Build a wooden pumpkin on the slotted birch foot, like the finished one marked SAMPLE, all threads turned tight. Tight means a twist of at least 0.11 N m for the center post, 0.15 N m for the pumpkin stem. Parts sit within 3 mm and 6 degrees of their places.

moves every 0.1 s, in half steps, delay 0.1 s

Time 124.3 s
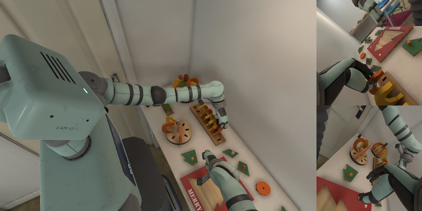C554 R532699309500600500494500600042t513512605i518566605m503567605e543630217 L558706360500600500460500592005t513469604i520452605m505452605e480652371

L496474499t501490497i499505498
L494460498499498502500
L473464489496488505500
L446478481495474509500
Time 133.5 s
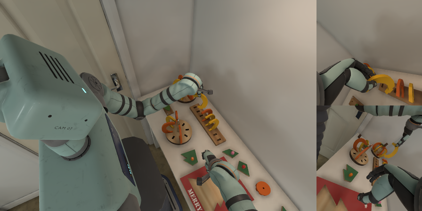C554 R532699309500600500494500600042t513512605i518566605m503567605e543630218 L531674386519598493464500407004t513470604i520452605m506453605e453673370

L446486442502572504500e440508534
L459486435502570507500e458500534
L458484434504572508500e464490543
L450486438505574507500
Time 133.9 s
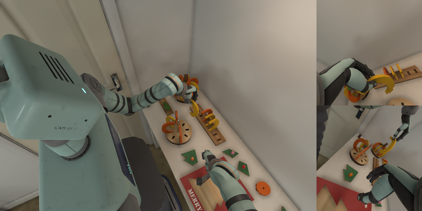C554 R532699309500600500494500600042t513512605i518566605m503567605e543630218 L521671373509599489421501439004t513470604i520452605m506453605e441673378

L438488446508576506500
L429492454508574506500
L433506463508568503500
L441526469506564502500e434502507
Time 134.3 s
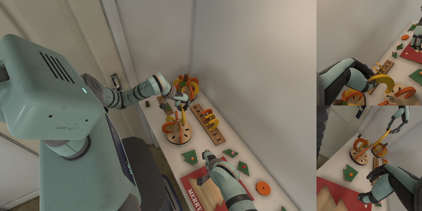C554 R532699309500600500494500600042t513512605i518566605m503567605e543630218 L507671362501600493401500490004t513470604i520452605m506453605e429671385

L451554475506568502500e427510489
L463582479507572501500e426508480
L476598486507572498500e439506480
L483600492504566498500e461504485
